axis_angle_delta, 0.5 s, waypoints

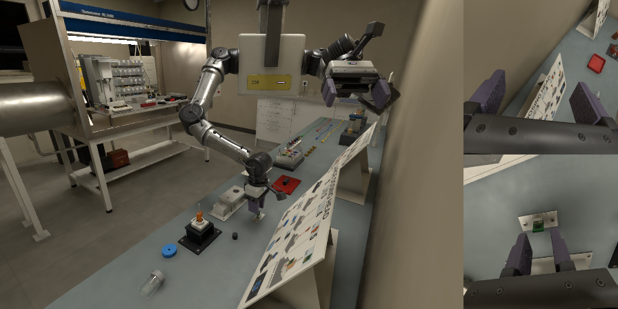R 518 -76 899, 0 0 -100, 83 -56 0, 30. L 705 99 1325, 86 -8 -51, -9 -100 0, 94. Base. Camera 1186 -161 1394, -92 -1 -39, -2 100 1

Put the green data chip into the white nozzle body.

right position: -0.1 0.0 -1.7; rotation: 0.21 -0.27 0.94 0.2; gripper: 2.6
left position: 0.0 0.0 0.0
base: 0.0 0.0 0.0
